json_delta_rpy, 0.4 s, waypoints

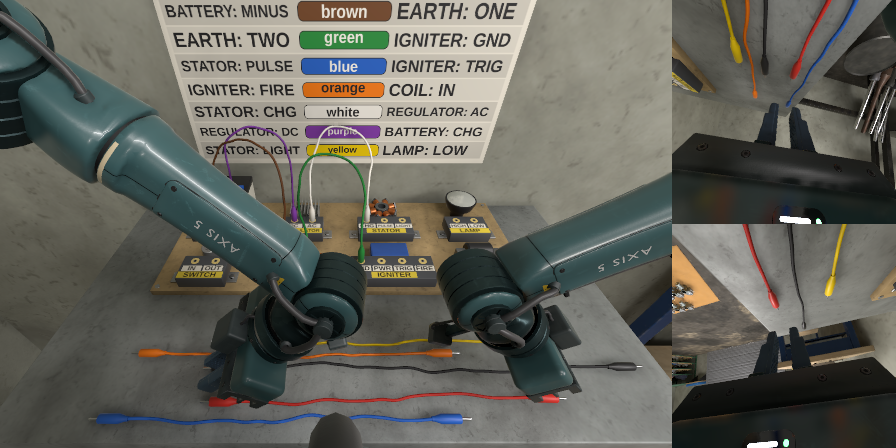R 301 -275 75, -2 -68 -73, 100 -3 1, 17. L 295 148 82, 0 69 -72, -100 -2 -2, 17. Base. Head 0 40. Camera 115 0 468, 76 0 -64, 0 -100 0

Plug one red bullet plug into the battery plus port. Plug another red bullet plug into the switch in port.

{"right": {"position": {"x": -6.5, "y": -5.0, "z": -33.4}, "rotation": {"roll": -1.6, "pitch": 0.2, "yaw": 0.3}}, "left": {"position": {"x": -5.0, "y": 1.5, "z": -38.8}, "rotation": {"roll": 1.1, "pitch": 1.2, "yaw": -0.9}}, "base": {"forward": 0.0, "left": -0.1, "turn_left": 0.0}}
